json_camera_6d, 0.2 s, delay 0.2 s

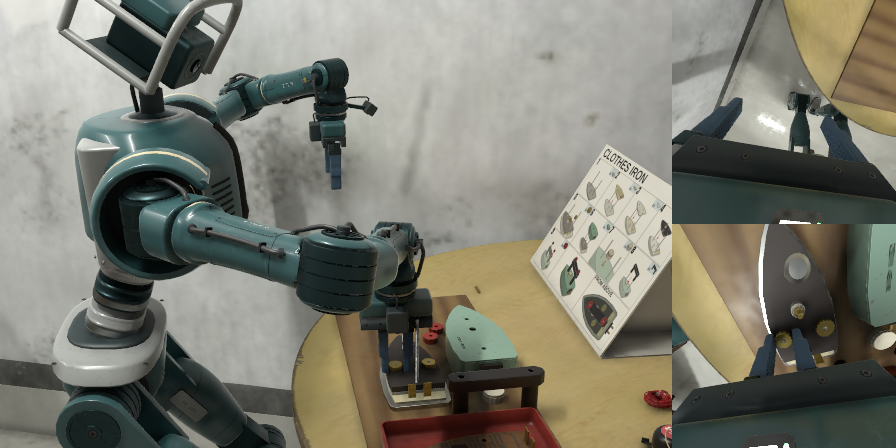R 96 222 1227, 4 94 35, 100 -4 1, 24. L -6 -103 1602, 3 94 35, 10 35 -93, 110. Base. Camera 1467, -4 -94 -35
{"right": {"position": [0.096, 0.222, 1.227], "rotation": [-0.020, -0.351, 0.936, 0.999, -0.043, 0.005], "gripper": 0.024}, "left": {"position": [-0.006, -0.103, 1.602], "rotation": [0.994, -0.067, 0.085, 0.103, 0.347, -0.932], "gripper": 0.110}, "base": [0.000, 0.000, 0.000]}

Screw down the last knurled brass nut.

{"right": {"position": [0.096, 0.222, 1.227], "rotation": [0.052, -0.348, 0.936, 0.998, -0.016, -0.061], "gripper": 0.035}, "left": {"position": [-0.006, -0.102, 1.602], "rotation": [0.994, -0.067, 0.085, 0.103, 0.347, -0.932], "gripper": 0.110}, "base": [0.000, 0.000, 0.000]}
